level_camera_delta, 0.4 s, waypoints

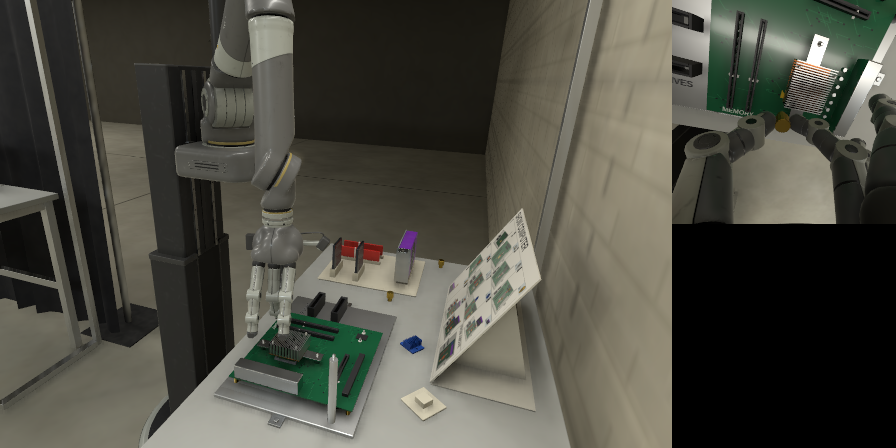R -100 450 733, 3 100 -9, -11 -9 -99, 13, tips 0 -21 176, 30 100 174, 0 15 178, -30 94 176. Base. Camera 566, 1 34 94, 100 -3 0

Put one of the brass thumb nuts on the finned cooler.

R469524475504485504487t500506498i500497502m500491497r500500500 B500500500
